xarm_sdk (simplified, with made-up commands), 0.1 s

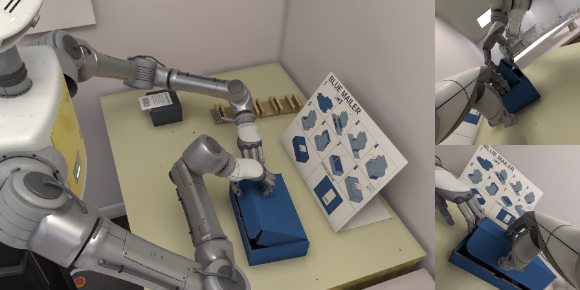R 551 23 139, 14 0 -99, 99 4 14, 53, tips 13 18 134, 25 87 135, 7 87 135, -11 84 131. L 577 155 67, 2 -51 -86, -3 86 -51, 60, tips 12 -13 134, 24 -88 135, 6 -89 135, -11 -89 131. Base. Camera 328 -710 1074, 12 70 -71, 99 -16 1
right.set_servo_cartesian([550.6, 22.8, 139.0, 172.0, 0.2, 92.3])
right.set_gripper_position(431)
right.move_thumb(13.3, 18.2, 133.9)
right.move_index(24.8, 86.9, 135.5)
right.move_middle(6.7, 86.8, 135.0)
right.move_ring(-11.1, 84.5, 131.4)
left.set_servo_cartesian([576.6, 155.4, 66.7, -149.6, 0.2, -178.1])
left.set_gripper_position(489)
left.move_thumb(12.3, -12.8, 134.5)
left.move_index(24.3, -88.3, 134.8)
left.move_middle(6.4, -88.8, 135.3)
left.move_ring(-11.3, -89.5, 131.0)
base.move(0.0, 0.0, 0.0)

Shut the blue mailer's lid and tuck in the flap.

right.set_servo_cartesian([555.8, 23.2, 132.6, 167.5, 0.1, 91.8])
right.set_gripper_position(282)
right.move_thumb(13.1, 24.2, 133.1)
right.move_index(24.8, 85.4, 135.5)
right.move_middle(6.7, 84.5, 134.9)
right.move_ring(-11.1, 82.1, 131.4)
left.set_servo_cartesian([576.8, 155.7, 59.5, -150.8, -0.3, -178.0])
left.set_gripper_position(364)
left.move_thumb(12.1, -12.9, 134.5)
left.move_index(24.3, -88.2, 134.8)
left.move_middle(5.6, -79.1, 134.3)
left.move_ring(-11.3, -89.7, 131.0)
base.move(-0.1, 0.0, 0.0)
